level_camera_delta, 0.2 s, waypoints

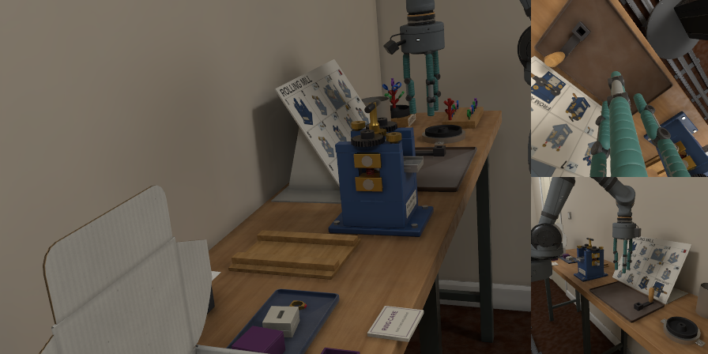R 348 354 1646, 0 100 0, 92 0 -40, 48. Base. Camera 511, -3 28 96, 99 12 0

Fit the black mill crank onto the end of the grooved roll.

R520520540501500500500 B500499500
